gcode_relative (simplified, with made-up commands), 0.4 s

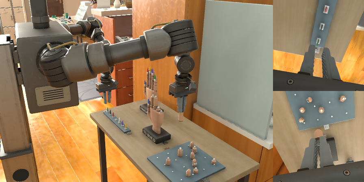R 558 -215 229, 0 0 -100, -99 -13 0, 7. L 377 289 86, 0 0 -100, -99 -13 0, 15. Base. Camera -26 -1089 749, 36 85 -39, 92 -40 -1

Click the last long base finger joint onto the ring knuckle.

T1 G91 G1 X-13.3 Y85.6 Z44.2 A0.0 B0.0 C0.0 S0.0
